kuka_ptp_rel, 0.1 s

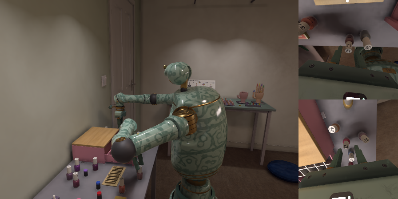R joints 85 42 -71 87 118 -119 -97, 568 -259 110, 1 0 -100, 0 -100 0, 38. L joints 90 50 -93 132 132 -115 -73, 310 199 81, -30 9 -95, -25 -97 -1, 37. Torso joints 251. Base. Camera 97 1113 661, 17 -96 -23, -98 -18 1

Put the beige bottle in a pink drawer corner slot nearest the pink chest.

L: PTP_REL {A1 -0.68, A2 -0.17, A3 -0.06, A4 -0.48, A5 -0.83, A6 0.20, A7 -0.40}
